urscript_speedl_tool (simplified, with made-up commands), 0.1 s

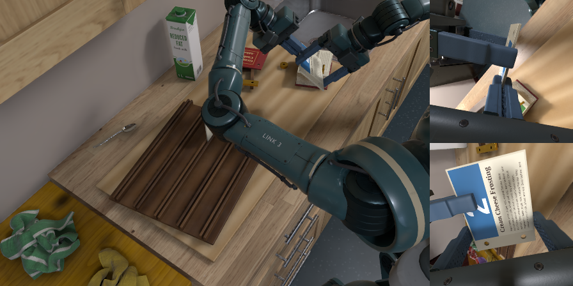R 188 681 798, -71 70 7, 70 71 -6, 89. L 163 661 845, 70 71 -6, -71 70 7, 2. Base. Camera 878, -6 76 65, 100 8 0

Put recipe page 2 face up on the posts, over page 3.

right: speedl(in_tool([0.000, 0.000, 0.000, 0.00, 0.00, 0.00]), a=5)
right: rq_move(62)
left: speedl(in_tool([0.000, 0.000, 0.000, 0.00, 0.00, 0.00]), a=5)
left: rq_move(224)
set_base([0.000, 0.000, 0.00])
